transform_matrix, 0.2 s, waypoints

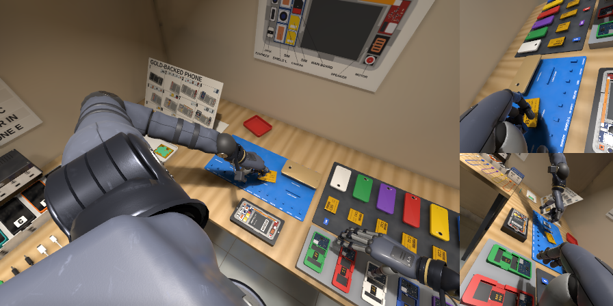R 460 -65 89, -4 26 -97, -13 96 26, 96, tips 15 -12 123, 21 106 124, 4 106 125, -13 107 122, -28 104 102. L 409 318 71, -4 -2 -100, -92 39 3, 27, tips 16 -18 112, 16 -75 111, 6 -43 73, -10 -40 65, -21 -39 59. Base. Head 51 51. Camera 98 60 716, 39 49 -78, 78 -62 0
right matrix: -0.991 -0.128 -0.035 0.460 -0.133 0.958 0.256 -0.065 0.001 0.258 -0.966 0.089; gripper: 0.096; thumb: 0.015 -0.012 0.123; index: 0.021 0.106 0.124; middle: 0.004 0.106 0.125; ring: -0.013 0.107 0.122; little: -0.028 0.104 0.102
left matrix: -0.389 -0.920 -0.042 0.409 -0.920 0.390 -0.024 0.318 0.038 0.030 -0.999 0.071; gripper: 0.027; thumb: 0.016 -0.018 0.112; index: 0.016 -0.075 0.111; middle: 0.006 -0.043 0.073; ring: -0.010 -0.040 0.065; little: -0.021 -0.039 0.059
base: 0.000 0.000 0.000
head: 0.898 0.891

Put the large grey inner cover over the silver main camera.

right matrix: -0.991 -0.128 -0.036 0.460 -0.133 0.958 0.256 -0.065 0.002 0.259 -0.966 0.089
left matrix: -0.513 -0.856 -0.070 0.419 -0.857 0.515 -0.019 0.345 0.052 0.050 -0.997 0.071; gripper: 0.034; thumb: 0.015 -0.013 0.109; index: 0.015 -0.080 0.111; middle: 0.006 -0.044 0.074; ring: -0.010 -0.040 0.066
head: 0.896 0.891
